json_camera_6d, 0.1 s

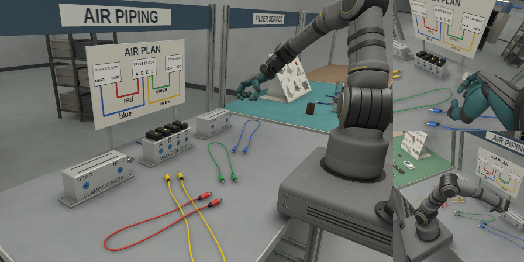R 177 -105 1062, -22 97 -12, -80 -11 59, 9, tips 15 24 90, 15 54 91, 5 37 62. Base. Camera 450, 1 -94 -35
{"arm": {"position": [0.177, -0.105, 1.062], "rotation": [-0.560, -0.229, -0.796, -0.798, -0.111, 0.593], "gripper": 0.009, "thumb": [0.015, 0.024, 0.090], "index": [0.015, 0.054, 0.091], "middle": [0.005, 0.037, 0.062]}, "base": [0.000, 0.000, 0.000]}

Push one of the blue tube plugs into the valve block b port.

{"arm": {"position": [0.163, -0.045, 1.079], "rotation": [-0.396, -0.087, -0.914, -0.905, -0.129, 0.404], "gripper": 0.009, "thumb": [0.015, 0.024, 0.090], "index": [0.014, 0.054, 0.092], "middle": [0.005, 0.037, 0.063]}, "base": [0.000, 0.000, 0.000]}
